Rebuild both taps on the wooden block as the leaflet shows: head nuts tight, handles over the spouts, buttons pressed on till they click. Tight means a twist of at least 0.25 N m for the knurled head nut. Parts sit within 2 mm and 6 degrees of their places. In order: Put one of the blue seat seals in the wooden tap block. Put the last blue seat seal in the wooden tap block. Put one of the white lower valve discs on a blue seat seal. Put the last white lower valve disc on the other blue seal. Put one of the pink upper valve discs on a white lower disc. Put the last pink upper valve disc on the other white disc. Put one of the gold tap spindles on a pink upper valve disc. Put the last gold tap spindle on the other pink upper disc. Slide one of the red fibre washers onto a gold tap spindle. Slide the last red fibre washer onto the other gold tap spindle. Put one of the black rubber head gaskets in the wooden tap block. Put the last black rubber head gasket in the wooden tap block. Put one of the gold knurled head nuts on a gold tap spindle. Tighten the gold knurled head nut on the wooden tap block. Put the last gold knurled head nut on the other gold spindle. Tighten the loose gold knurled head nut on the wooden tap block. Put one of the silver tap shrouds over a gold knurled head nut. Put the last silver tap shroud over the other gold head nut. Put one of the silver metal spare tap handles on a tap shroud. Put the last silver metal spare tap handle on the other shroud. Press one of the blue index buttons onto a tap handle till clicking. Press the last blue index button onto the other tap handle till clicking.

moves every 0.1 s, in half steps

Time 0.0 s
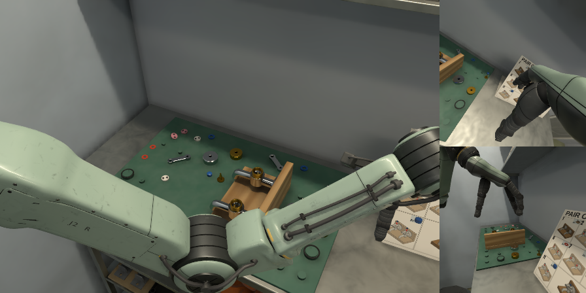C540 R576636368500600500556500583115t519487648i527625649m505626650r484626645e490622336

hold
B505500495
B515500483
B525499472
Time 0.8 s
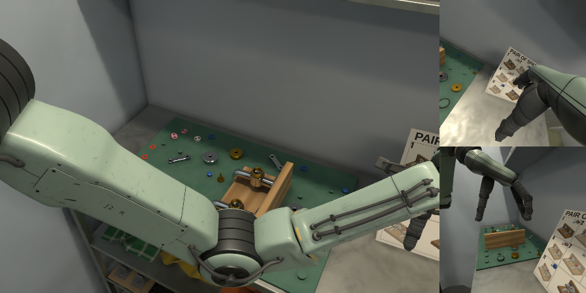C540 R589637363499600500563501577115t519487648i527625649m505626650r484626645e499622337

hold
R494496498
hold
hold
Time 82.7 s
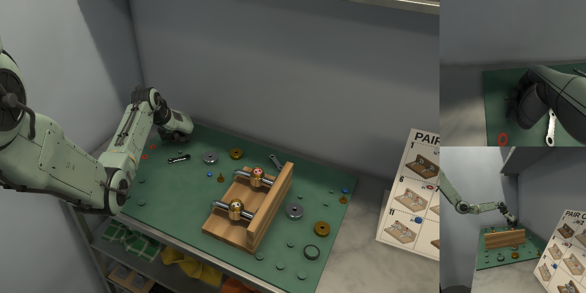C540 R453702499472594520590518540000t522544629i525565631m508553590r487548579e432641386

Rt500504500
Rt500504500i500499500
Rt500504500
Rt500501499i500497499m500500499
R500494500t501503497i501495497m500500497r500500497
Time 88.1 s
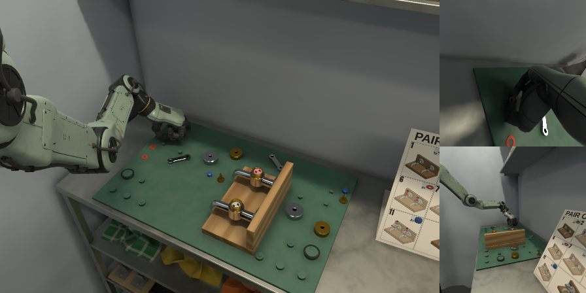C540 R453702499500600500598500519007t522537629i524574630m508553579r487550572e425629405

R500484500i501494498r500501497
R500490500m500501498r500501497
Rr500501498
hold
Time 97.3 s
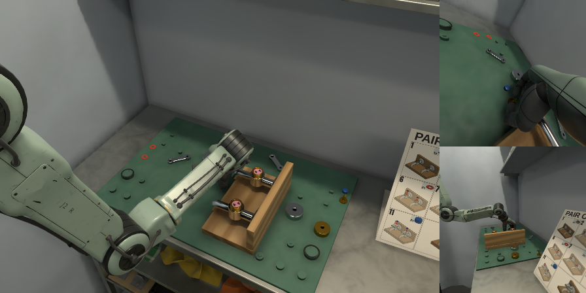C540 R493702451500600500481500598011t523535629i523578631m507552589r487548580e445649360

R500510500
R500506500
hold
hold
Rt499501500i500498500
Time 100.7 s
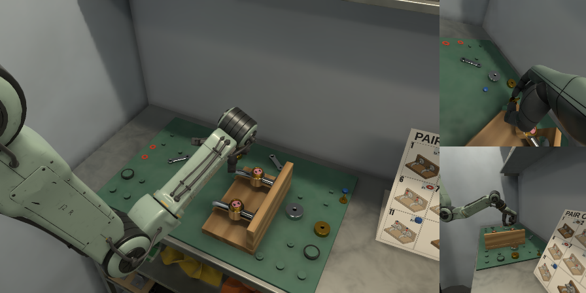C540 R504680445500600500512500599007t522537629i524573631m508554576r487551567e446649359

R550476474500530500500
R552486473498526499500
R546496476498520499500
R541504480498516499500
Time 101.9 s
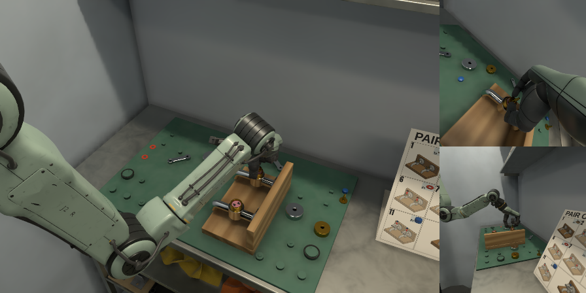C540 R520679437500600500536500593007t522537629i524573631m508554576r487551567e449648358

R499506502500504500500
R500506500
R500504500500502500500
hold
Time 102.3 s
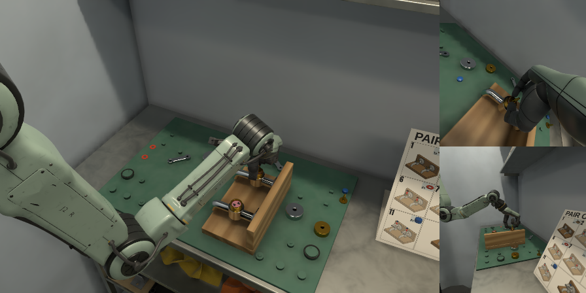C540 R520680438500600500537500593007t522537629i524573631m508554576r487551567e448649357

hold
hold
R498502499t500503499i501497499
Rt500500501i500499500
R500502500t500499500i500501500
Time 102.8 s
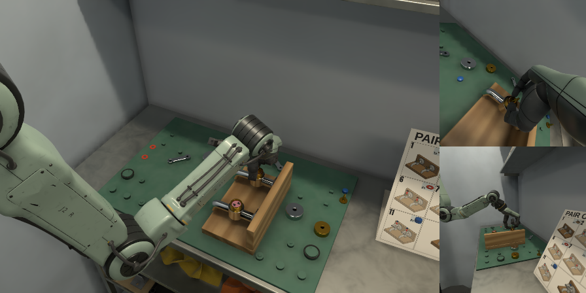C540 R520681437500600500538500593008t522537630i524572631m508554576r487551567e448649357

hold
Rt500498499i500502500
Ri499503500
R500494500t500498500i499504500
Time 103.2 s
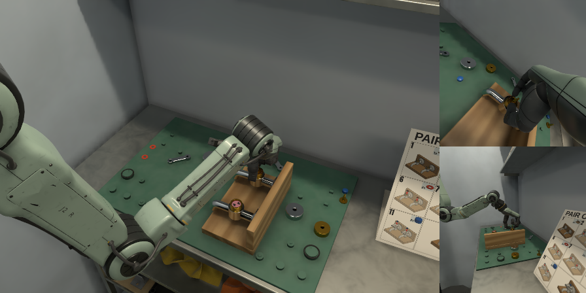C540 R520681437500600500538500593011t522535629i524575631m508554576r487551567e448649357

R500488500t500499500
R500484500i500502500m500499505r500499504
R500484500t500501500m500498509r500499506
R500490500m500498509r500499508
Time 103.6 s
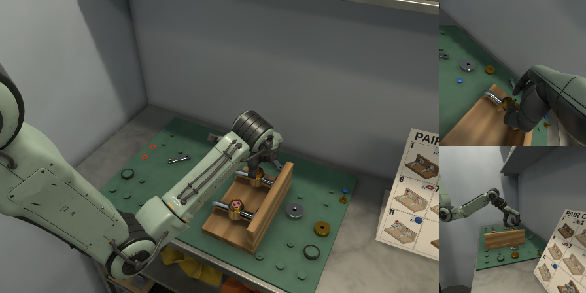C540 R520678437500600500538500593011t522535629i523578631m508552583r487550572e449649358

Rm500500507r500499507
Rm500500505r500499506
hold
R500498500
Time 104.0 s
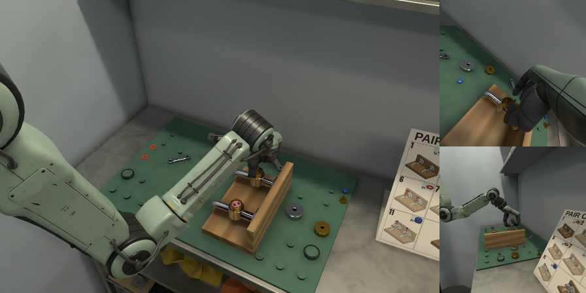C540 R520677437500600500538500593011t522535629i523578631m508552589r487549579e449648358

R500488500
R503476500
R513466498500508500500
R524464497500518500500
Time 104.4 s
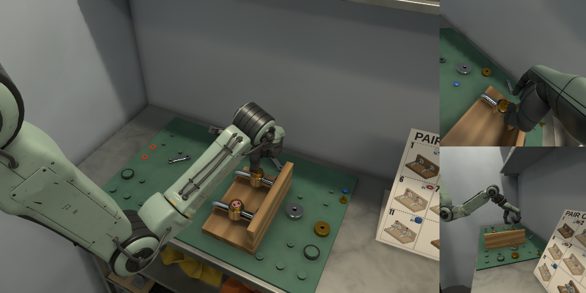C540 R521673437500600500540500592011t522535629i523578631m508552589r487549579e450648359

R541472492499526502500
R553484490499530502500
R559498489500534500500
R559508489501536498500
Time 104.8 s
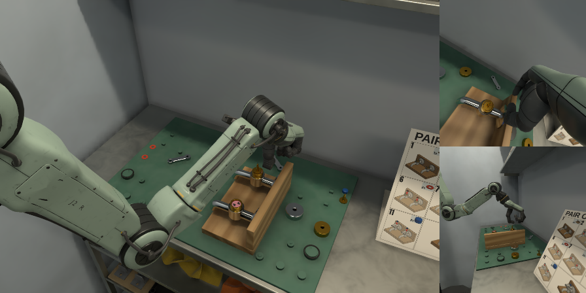C540 R533669435499600500562501578011t522535629i523578631m508552589r487549579e455646361

R556510490500536497500
R550514490498536499500
R549516492498534499500
R549518492500534497500
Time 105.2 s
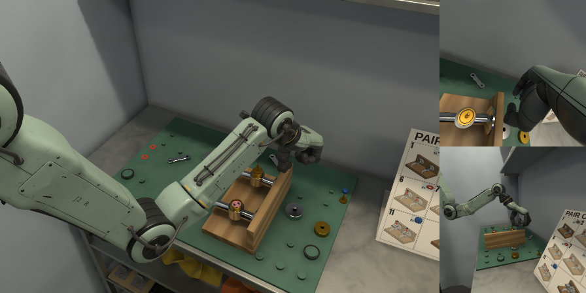C540 R545672433499600500581501558011t522535629i523578631m508552589r487549579e458644363

R546518492500536497500
R545520491500536497500
R546520492500536497500
R546522492498536499500
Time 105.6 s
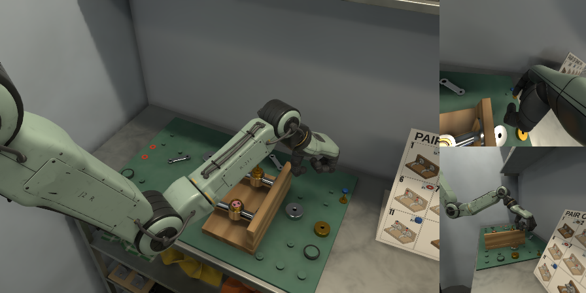C540 R554676431500600500593500537011t522535629i523578631m508552589r487549579e462642366

R546524492498536499500
R546526492501536498500
R549528492500536497500
R550532490498536499500
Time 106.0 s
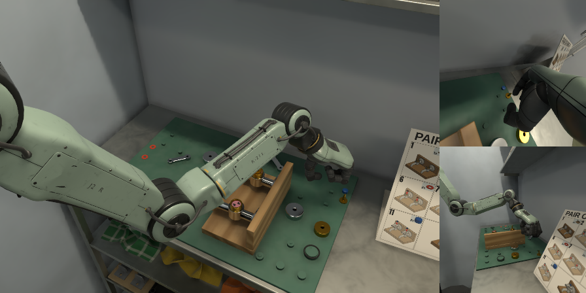C540 R566683429499600500600501506011t522535629i523578631m508552589r487549579e468638371

R549534492498532499500
R549534492498528499500
R543532492500522497500
R538530493501516498500
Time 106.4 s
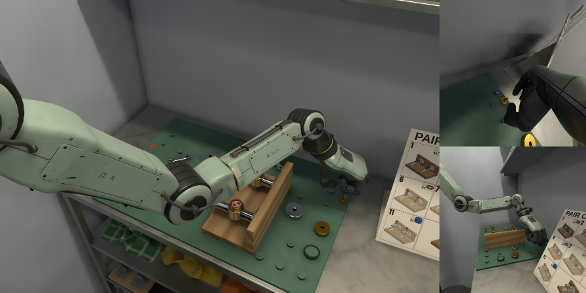C540 R577690427499600500599501487011t522535629i523578631m508552589r487549579e476632376

R526526494
R517518496
R507510498
hold
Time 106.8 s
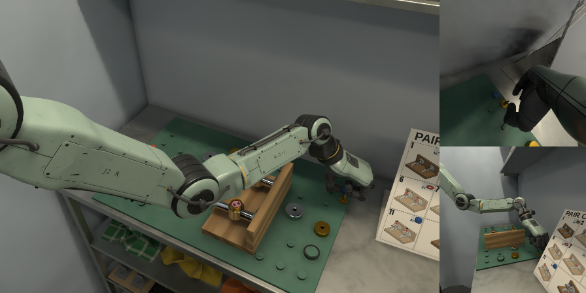C540 R580693426499600500599501485011t522535629i523578631m508552589r487549579e479629377

R500500500
hold
R500502500
R502508501498502499500
R502516504
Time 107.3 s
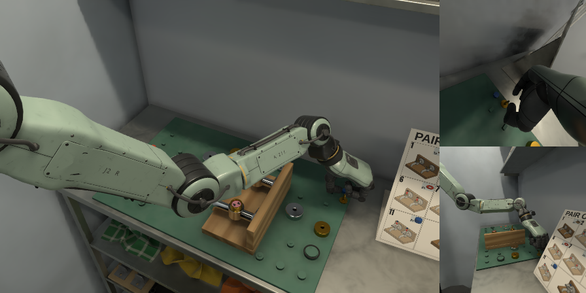C540 R580695427500600500599500484011t522535629i523578631m508552589r487549579e480629378

R502522507
R502524504
R500524503
R500526503
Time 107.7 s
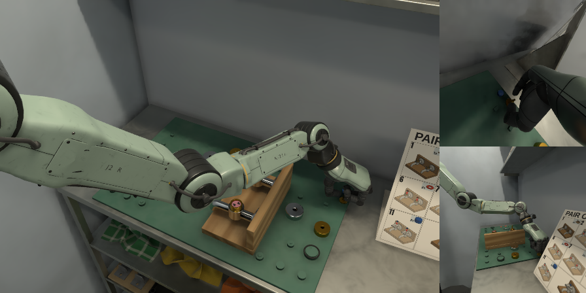C540 R581700427500600500599500484011t522535629i523578631m508552589r487549579e481627379

R502520501
R500514500
R500510500
R500506500
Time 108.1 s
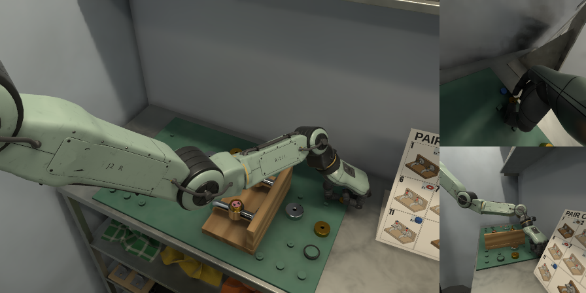C540 R581703428500600500599500484011t522535629i523578631m508552589r487549579e482626380

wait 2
Rt500501500i500498500
Rt500504500i500495500
Ri501494500
Rt500503500i501494500
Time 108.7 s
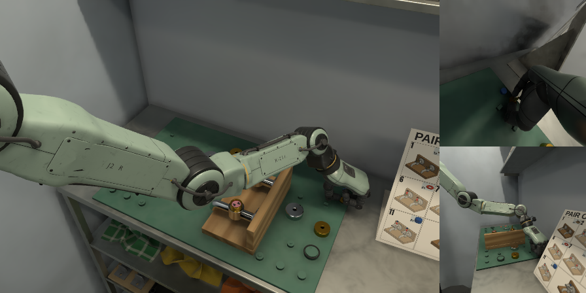C540 R581703428500600500599500484006t522538629i524574631m508552589r487549579e482626380

Rt500498499i500499499
Rt500501498i500497498r500500499
Rt501504497i501496497m500500497r500500496
R500500500t501506498i501495498m500500496
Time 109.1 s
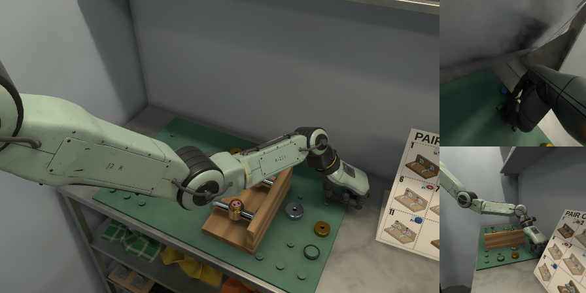C540 R581704428500600500599500484007t522536628i524573631m508552589r487549579e482626380

Rt501505498m500500496r500500496
Rt501506498i501494498m500500496r500500497
Rm500500496r500500497
R500496500i501494497m500500496r500501497
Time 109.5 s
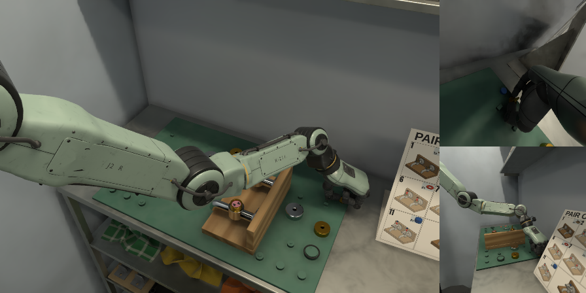C540 R581704428500600500599500484006t522537629i524572631m508552583r487549573e482626380

R500490500
R500484500m500500496r500501497
R500484500
R500490500m500501497r500501497
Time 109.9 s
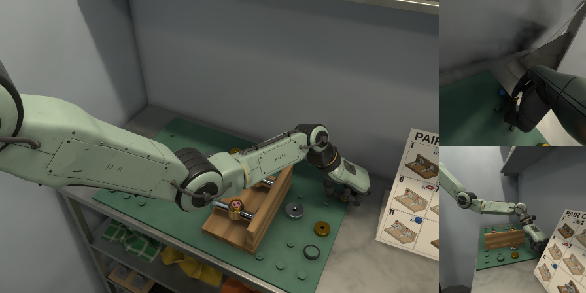C540 R581701428500600500599500484007t523537629i524572631m508552578r487550570e481627379

hold
hold
R500490500
R497480500
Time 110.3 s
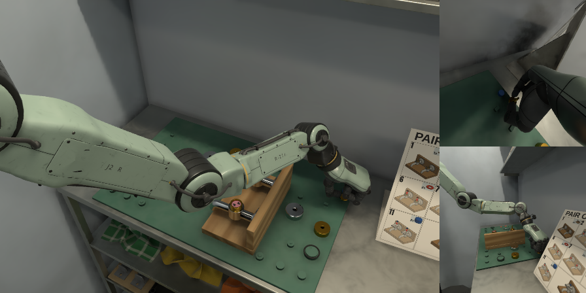C540 R581700428500600500599500484007t523537629i524572631m508553576r487551568e481627379

R491466498
R485454496
R472444492500502500500
R457442489
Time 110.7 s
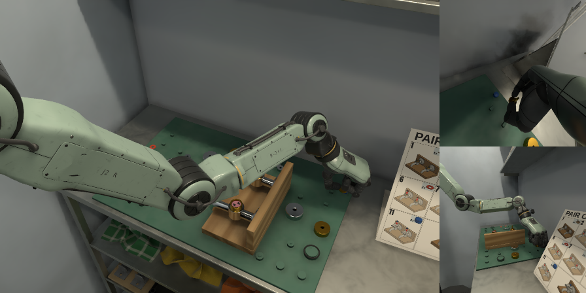C540 R577690426501600500599499483007t523537629i524572631m508553576r487551568e477631377

R441446487499502502500
R428452483
R417458480499502502500
R410464479499504502500
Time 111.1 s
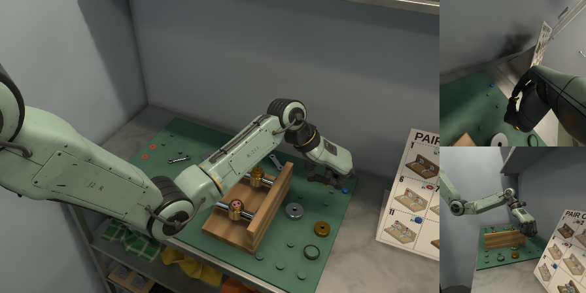C540 R562679423501600500598499482007t523537629i524572631m508553576r487551568e465640371

R406472478
R404478477499504504500
R403482475499504504500
R402488477499504502500
